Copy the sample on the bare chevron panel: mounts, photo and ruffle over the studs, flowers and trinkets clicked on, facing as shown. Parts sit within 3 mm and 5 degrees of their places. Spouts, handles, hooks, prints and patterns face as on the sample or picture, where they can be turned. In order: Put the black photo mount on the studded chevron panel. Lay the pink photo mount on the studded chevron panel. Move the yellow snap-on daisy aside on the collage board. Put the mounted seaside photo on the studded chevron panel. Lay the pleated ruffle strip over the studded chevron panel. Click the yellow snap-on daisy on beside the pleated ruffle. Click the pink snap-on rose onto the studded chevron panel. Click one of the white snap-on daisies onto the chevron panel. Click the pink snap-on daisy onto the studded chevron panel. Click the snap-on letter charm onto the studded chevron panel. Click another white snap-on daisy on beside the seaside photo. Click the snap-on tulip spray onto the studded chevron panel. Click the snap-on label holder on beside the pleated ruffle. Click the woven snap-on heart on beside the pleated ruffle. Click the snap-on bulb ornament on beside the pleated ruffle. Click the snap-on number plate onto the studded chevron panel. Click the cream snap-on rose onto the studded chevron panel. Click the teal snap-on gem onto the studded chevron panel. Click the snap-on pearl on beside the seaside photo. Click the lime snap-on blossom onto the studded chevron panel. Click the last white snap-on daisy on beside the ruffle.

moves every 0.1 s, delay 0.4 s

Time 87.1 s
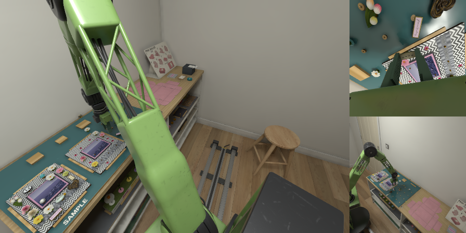C539 R406657403500600501580500440033e447497357

R501503498
R500501500500500500500
hold
hold
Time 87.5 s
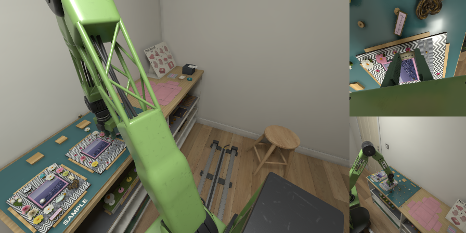C539 R412660394500600500590500457033e449494354

hold
R500504500
R500508500
R500510500
R500508500
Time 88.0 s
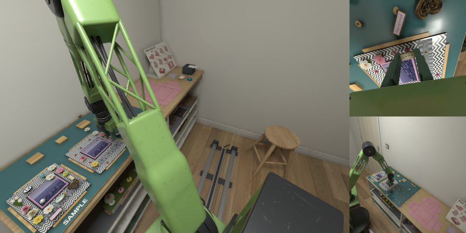C539 R412660394500600500591500458033e448495354

R500509500
R500509500
R500507500
R500504500
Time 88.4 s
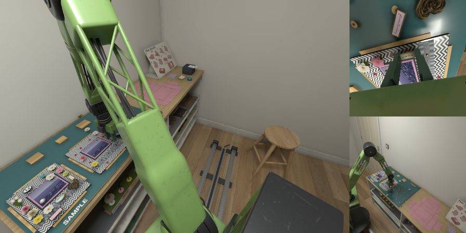C539 R412664394500600500591500458033e447496356

R500502500
R500501500
R500500500
hold
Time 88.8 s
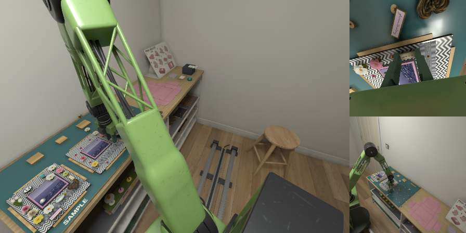C539 R412666394500600500591500458033e445498358

hold
R500500500500500500510
R500500500500500500507
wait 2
R500498500
R500492500
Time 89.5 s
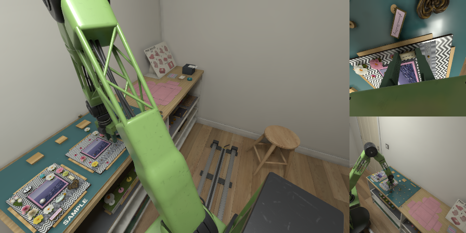C539 R412665394500600500591500457041e445498357

R496485502
R490479505
R478481510500500500503
R465489516500501500500
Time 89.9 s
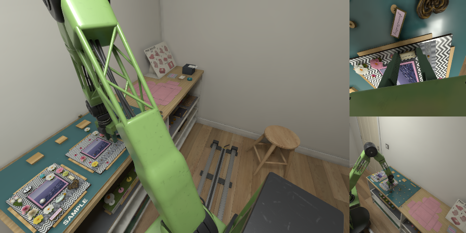C539 R412665394500600500591500458040e445497357

R454498521
R449500524500501500500
R446500525500501500500
R446501525500502500500
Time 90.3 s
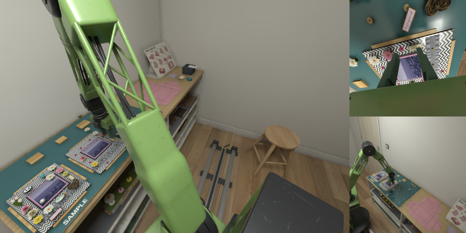C539 R405657397500600500590500457043e447495353

R450501523
R457500520501501501500
R469502515
R483505507
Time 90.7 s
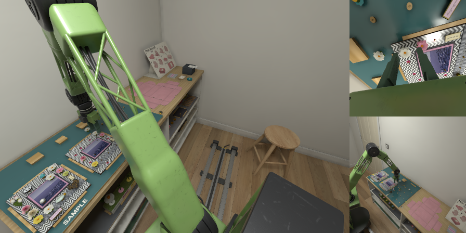C539 R384657407501600500590499456043e437502357

R493505503
hold
R499501501
R500501500
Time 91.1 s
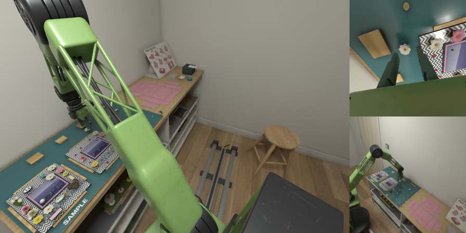C539 R367658414501600500589500454043e427510361

hold
hold
hold
R501505501
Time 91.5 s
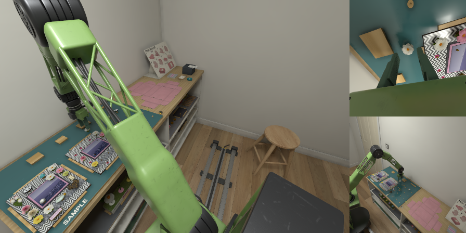C539 R366658415500600500589500454043e425511362

R502511501
R501515501
R500514500
R500510500
R500507500
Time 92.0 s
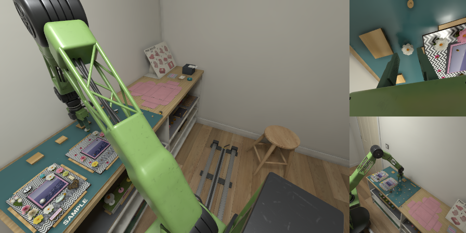C539 R366659415500600500589500454043e425512362

hold
hold
R500500499500500500484
hold
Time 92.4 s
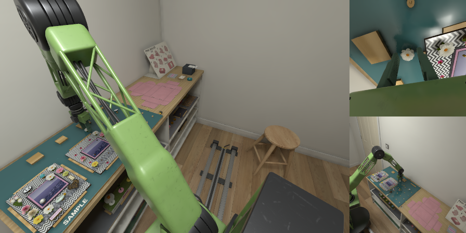C539 R367665415500600500589500454043e423514364

hold
hold
hold
hold
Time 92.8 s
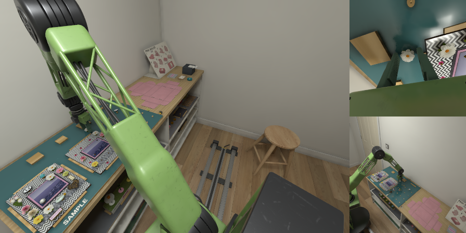C539 R367666415500600500589500454042e423515364

hold
R501494500500503500500
R502486499500507500500
R506476495500517500500
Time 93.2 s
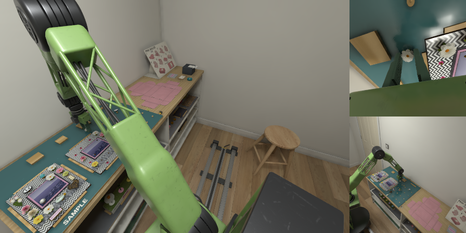C539 R367666415500600500589500454028e423515364

R509473492500528500500
R511480490500536500500
R511492490499540500500
R512498489499541500500
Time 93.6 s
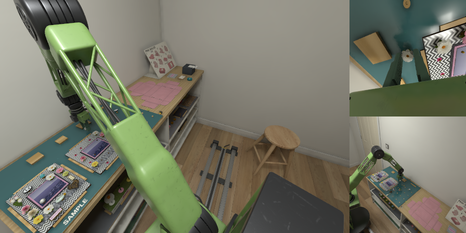C539 R367662415500600500585500448027e424513363

R512499489500541500500
R512499489500542500500
R512501489500542500500
R512500489500541500500
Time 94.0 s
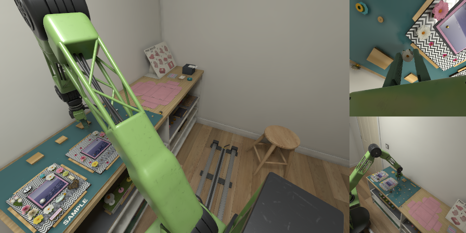C539 R371655411500600500553500415027e429507358

R512500488500541500500
R512500489500542500500
R512500489500542500500
R512500489499541500500
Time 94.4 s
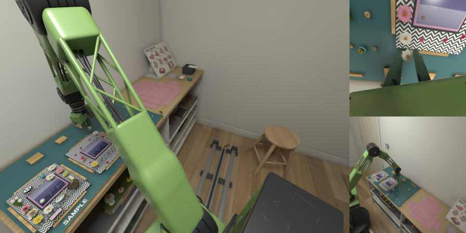C539 R377655406500600500486500401027e432504356

R513500489499541500500
R512500489500541500500
R512500489500541500500
R512500489500540500500
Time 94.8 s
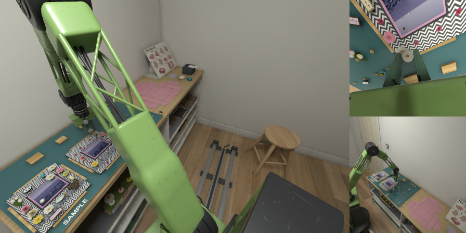C539 R382655401500600500432500427027e435501353

R511501490500539500500
R508503492500530500500
R505506496499517500500
R502507499499508499500
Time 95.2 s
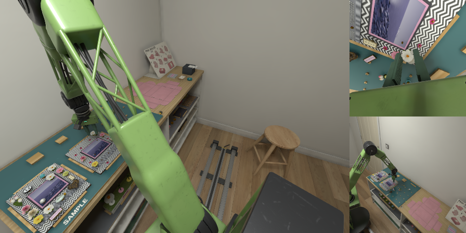C539 R388655396500600500402500479027e438498351

R501504499
hold
hold
hold
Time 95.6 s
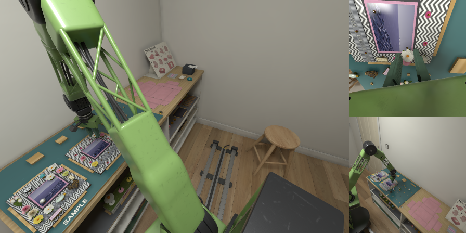C539 R391657394500600500401500516028e439497350

R500505500
R500509500
R500510500
R500507500
